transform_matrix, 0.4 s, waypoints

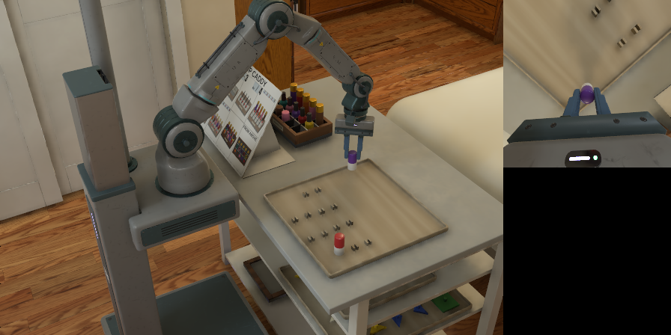R 580 -80 84, -11 -12 -99, -78 63 0, 25. Camera -311 -1345 1161, 33 74 -59, 90 -44 -5
matrix: -0.621 -0.776 -0.106 0.580 -0.766 0.630 -0.125 -0.080 0.164 0.004 -0.987 0.084; gripper: 0.025

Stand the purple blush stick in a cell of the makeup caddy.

matrix: -0.627 -0.772 -0.105 0.531 -0.761 0.636 -0.128 0.056 0.166 0.000 -0.986 0.157; gripper: 0.000
